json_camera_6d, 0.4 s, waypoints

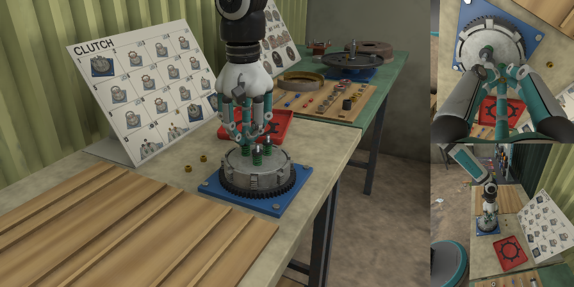R 59 -16 678, 6 89 45, -46 -38 80, 9, tips 0 -11 146, 11 -4 146, 8 10 146, -8 10 146, -11 -4 146. Camera 398, -6 -89 -45
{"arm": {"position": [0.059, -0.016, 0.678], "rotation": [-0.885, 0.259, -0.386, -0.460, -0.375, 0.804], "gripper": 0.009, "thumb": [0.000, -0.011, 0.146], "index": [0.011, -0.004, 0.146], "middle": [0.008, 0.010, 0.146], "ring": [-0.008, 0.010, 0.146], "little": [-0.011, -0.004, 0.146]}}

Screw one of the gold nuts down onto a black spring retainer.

{"arm": {"position": [0.058, -0.016, 0.678], "rotation": [-0.920, -0.130, 0.369, 0.387, -0.436, 0.812], "gripper": 0.000, "thumb": [0.000, 0.003, 0.137], "index": [-0.009, 0.003, 0.132], "middle": [-0.007, -0.004, 0.132], "ring": [0.007, -0.006, 0.132], "little": [0.008, 0.002, 0.133]}}
